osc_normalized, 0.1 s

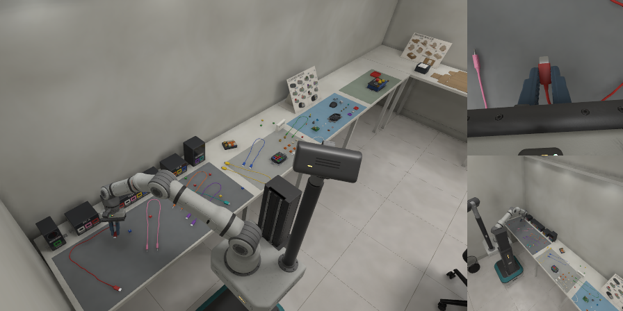R 395 -556 103, 25 33 -91, 80 -60 0, 15. Base. Camera 617 432 1419, -54 -52 -66, -72 69 6

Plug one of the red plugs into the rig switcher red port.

[-0.035, -0.072, 0.021, -0.015, -0.007, -0.177, 1.00, 0.000, 0.000, 0.000]
